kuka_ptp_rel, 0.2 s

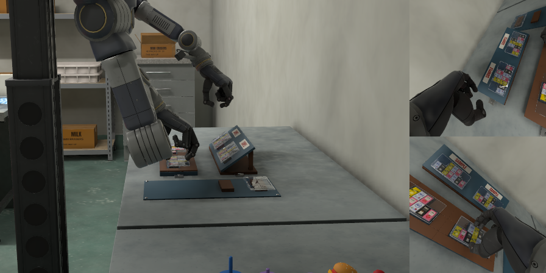R joints 20 20 -109 116 -19 -108 84, 254 29 37, 0 1 -100, 100 0 0, 39, tips 15 19 124, 24 73 125, 7 74 125, -10 40 66, -22 39 60. L joints 85 103 -118 115 107 -24 -22, 391 291 128, 0 0 -100, -81 59 0, 10, tips 18 -29 107, 17 -65 108, 7 -43 74, -10 -40 66, -22 -39 59. Torso joints 570. Base. Camera 191 -1601 407, 8 98 -19, 100 -8 0

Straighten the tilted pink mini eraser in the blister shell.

R: PTP_REL {A1 -3.89, A2 -1.38, A3 5.57, A4 2.66, A5 -1.17, A6 -3.41, A7 -3.61}
R: GRIP(47.3)
R: SET_thumb({thumb_x -0.7, thumb_y -4.0, thumb_z 0.3})
R: SET_index({index_x -0.2, index_y 5.8, index_z 0.9})
R: SET_middle({middle_x -0.8, middle_y 5.7, middle_z 0.5})
L: PTP_REL {A1 0.16, A2 0.10, A3 -0.04, A4 0.22, A5 -0.09, A6 0.13, A7 0.05}
